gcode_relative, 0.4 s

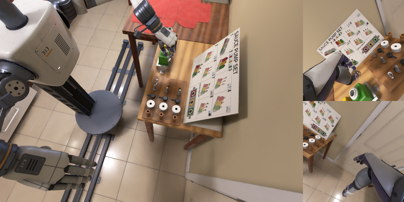R 431 -396 1194, 0 0 -100, 100 0 0, 96, tips 15 -12 123, 21 106 124, 4 106 125, -13 107 122, -28 104 102. L 601 159 1018, 14 -4 -99, -96 25 -15, 4, tips 15 -33 124, 16 -60 126, 6 -44 68, -10 -41 61, -21 -40 55. Base. Camera 656 -356 1626, -12 38 -92, 97 23 -3

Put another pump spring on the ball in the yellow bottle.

T2 G91 G1 X-23.6 Y80.8 Z26.4 A-1.4 B-4.7 C0.1 S0.0
T2 M100 (thumb) -0.4 2.5 0.2
T2 M100 (index) -0.8 -2.1 0.4
T2 M100 (middle) 0.1 -0.1 0.5
